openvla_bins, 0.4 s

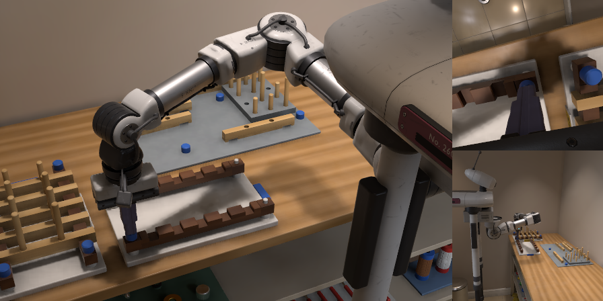R -180 142 1161, 0 82 57, -93 22 -31, 0. Base. Camera 855, 0 -82 -57

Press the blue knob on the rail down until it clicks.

128 127 128 128 128 128 67 128 128 128
